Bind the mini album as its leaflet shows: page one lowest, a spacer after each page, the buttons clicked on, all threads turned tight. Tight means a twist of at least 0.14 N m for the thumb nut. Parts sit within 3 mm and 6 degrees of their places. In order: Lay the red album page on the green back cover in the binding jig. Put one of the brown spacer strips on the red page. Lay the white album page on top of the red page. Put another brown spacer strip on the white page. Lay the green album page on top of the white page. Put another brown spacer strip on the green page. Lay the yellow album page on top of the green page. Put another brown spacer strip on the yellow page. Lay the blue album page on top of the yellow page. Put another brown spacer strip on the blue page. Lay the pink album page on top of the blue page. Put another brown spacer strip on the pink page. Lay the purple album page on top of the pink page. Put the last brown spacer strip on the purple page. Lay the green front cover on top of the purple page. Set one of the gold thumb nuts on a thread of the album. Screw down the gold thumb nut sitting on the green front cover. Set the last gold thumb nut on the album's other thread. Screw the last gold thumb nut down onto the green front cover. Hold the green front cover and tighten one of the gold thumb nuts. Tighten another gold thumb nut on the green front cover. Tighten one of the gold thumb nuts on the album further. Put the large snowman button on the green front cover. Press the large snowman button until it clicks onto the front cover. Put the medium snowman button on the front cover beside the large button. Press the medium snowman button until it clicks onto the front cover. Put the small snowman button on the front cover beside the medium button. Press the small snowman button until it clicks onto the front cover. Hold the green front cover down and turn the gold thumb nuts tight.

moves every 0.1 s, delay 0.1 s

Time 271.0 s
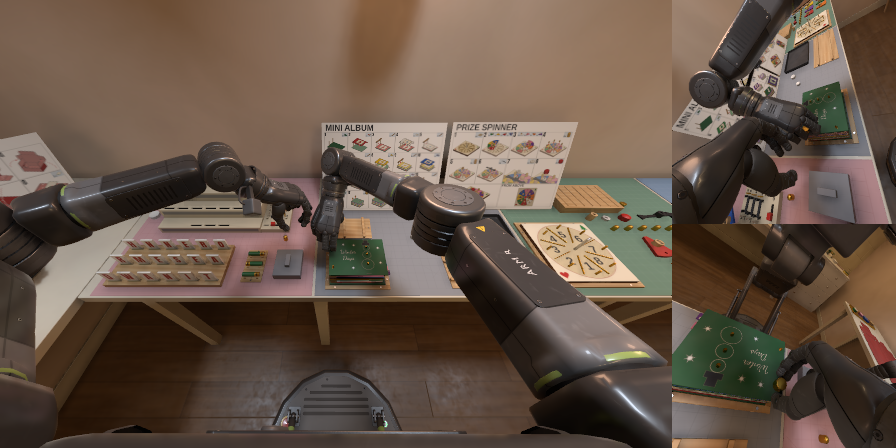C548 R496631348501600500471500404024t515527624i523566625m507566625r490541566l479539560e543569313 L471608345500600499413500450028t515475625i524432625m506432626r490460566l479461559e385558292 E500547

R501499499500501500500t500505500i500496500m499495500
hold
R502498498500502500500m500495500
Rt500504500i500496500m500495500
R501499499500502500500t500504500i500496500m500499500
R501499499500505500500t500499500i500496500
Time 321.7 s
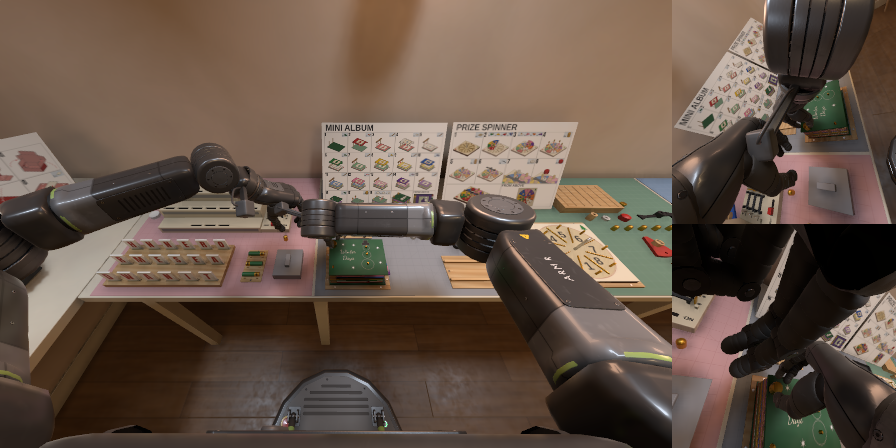C548 R495627348499600500539501592020t512528624i523563625m506563625r490543556l478542551e565573312 L468607345500600500413500450028t515475625i524432625m506432626r490460566l479461559e383558290 E500547

R543490499r500499504l501497504e537490495
R553493499499503500500t501500500m501501500l501498505e545493490
R555493499499503500500r500500502e546494486
R553494499500503500500r500500502e544494483
R551494499500503499500r500500502l500500502e542493481
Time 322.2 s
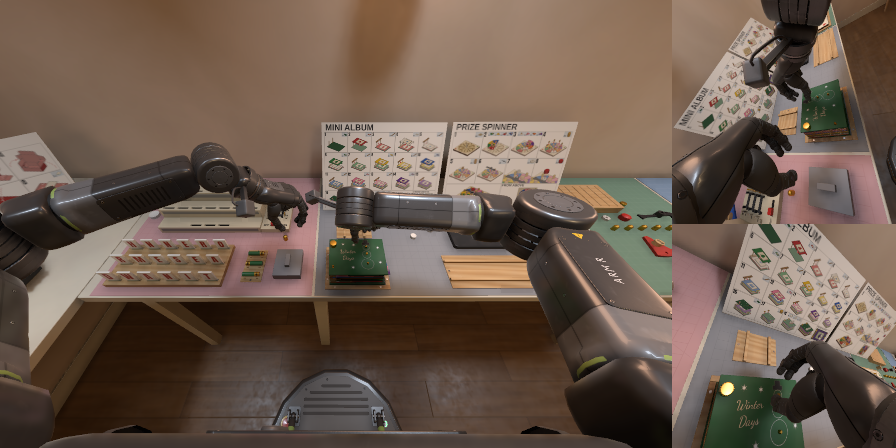C548 R519621348499600500544501590030t514524624i523569626m506569625r490540562l479539558e588568306 L468607345500600500413500450028t515475625i524432625m506432626r490460566l479461559e383558290 E500547

R552493499500503499500r500500502e542492478
R552493499500503500500r500500502e541492475
R552494500500503500500r500500502e539492473
R552494500500502500500
R552493499499503500500
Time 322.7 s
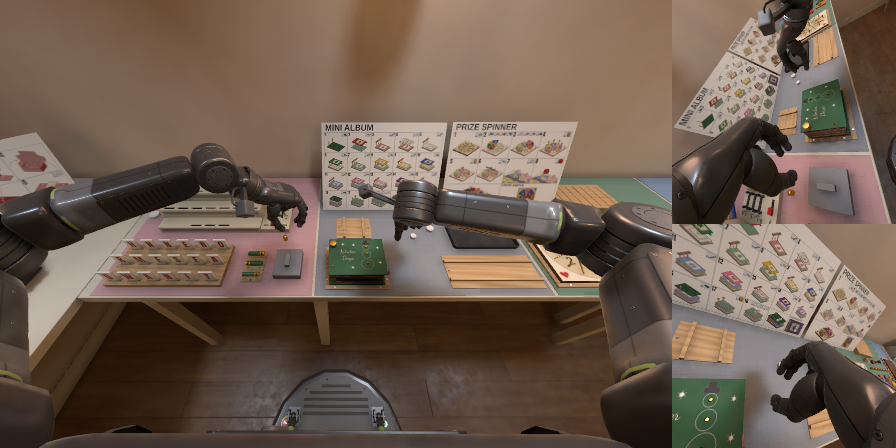C548 R544618348499600500549500587030t515524624i523569626m507569625r490540565l478539560e606564296 L468607345500600500413500450028t515475625i524432625m506432626r490460566l479461559e383558290 E500547

R551493499500503500500
R551494499500503500500
R552494499500503500500e524491467
R553493499500503499500e522489467
R552493499500503499500
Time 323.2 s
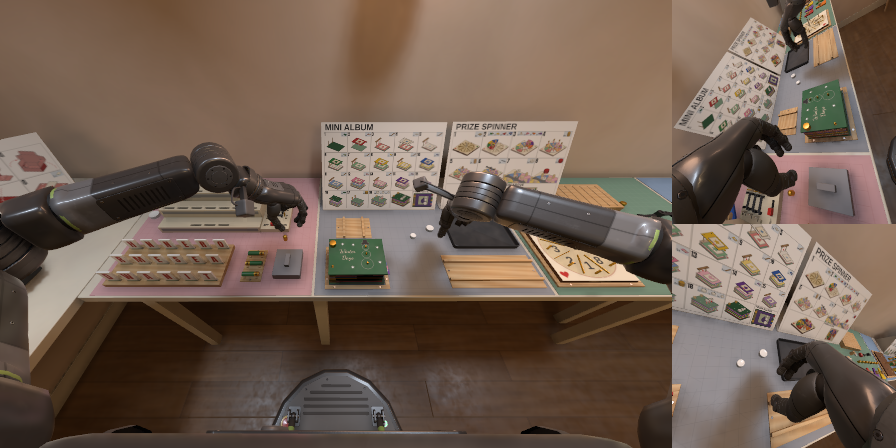C548 R576615349499600500554501584030t515524624i523569626m507569625r490540566l478539560e624559274 L468607345500600500413500450028t515475625i524432625m506432626r490460566l479461559e382558290 E500547

R551493499500503500500
R551492499500503500500
R551493499500503500500
R551494499500503500500
R552493499501503500500
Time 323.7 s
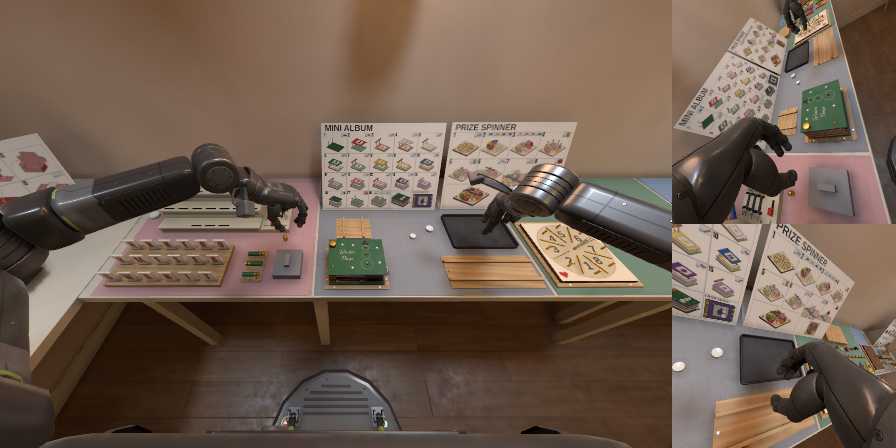C548 R601613349499600499558501581030t515524624i523569626m507569625r490540566l478539560e630557262 L468608345500600500413500450028t515475625i524432625m506432626r490460566l479461559e382558290 E500547

R552493499501503500500
R551493499500503499500
R550492500500503499500
R551492500500503500500
R547493499501503500500
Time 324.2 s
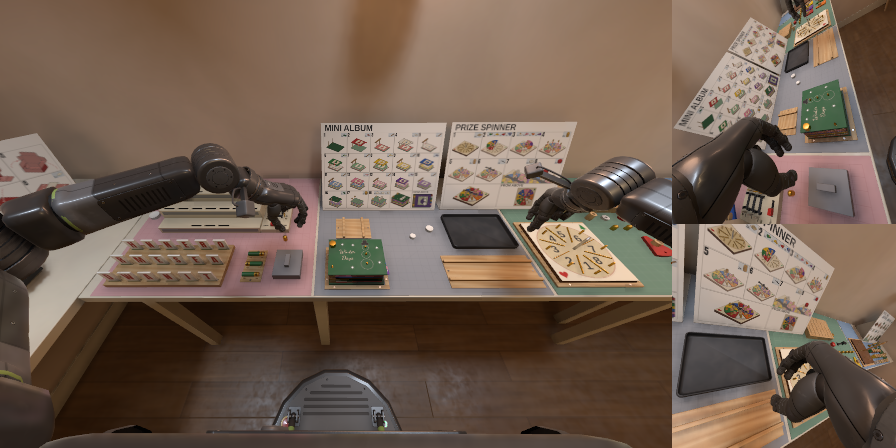C548 R632609349499600499563501578030t515524624i523569626m507569625r490540566l478539560e633555252 L468608345500600500413500450028t515475625i524432625m506432626r490460566l479461559e382558290 E500547

R529495499
R509497499
hold
hold
R498499499
